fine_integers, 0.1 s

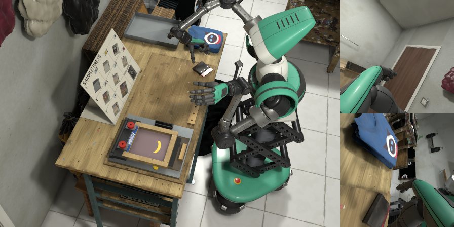R 374 -251 89, -39 41 -83, -73 -69 0, 96, tips 15 -9 124, 24 102 125, 6 103 125, -10 40 66, -22 39 59. L 450 326 457, 99 -12 -9, -15 -89 -44, 96, tips 15 12 123, 21 -106 124, 4 -106 125, -13 -107 122, -28 -104 102. Base. Camera 571 1400 1640, -2 -62 -78, -100 -2 4
37355,-25113,8926,-25745,11073,7884,9600,1503,-905,12398,2354,10245,12543,646,10279,12541,-974,4021,6618,-2161,3909,5941,45015,32556,45688,-20788,6174,-19570,9600,1502,1197,12309,2111,-10564,12424,395,-10617,12530,-1256,-10691,12154,-2814,-10438,10222,0,0,0

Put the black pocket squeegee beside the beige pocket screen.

37966,-24328,6719,-26080,10529,8082,9592,1505,-924,12422,2351,10258,12555,642,10329,12531,-976,4023,6621,-2144,3909,5953,45026,32559,45680,-20788,6173,-19570,9600,1500,1195,12310,2112,-10562,12425,395,-10616,12531,-1257,-10692,12153,-2815,-10437,10222,1,-26,2
